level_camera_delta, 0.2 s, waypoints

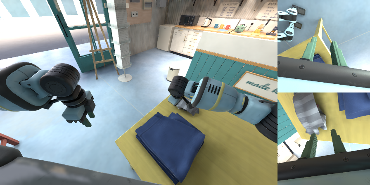R 249 438 392, 36 87 35, -69 50 -53, 34. L -209 356 210, 0 100 0, -3 0 100, 34. Base. Head 9 43. Camera 1367, 0 68 73, 100 0 0

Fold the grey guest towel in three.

R511524517503497493500 L500500500 B500500500
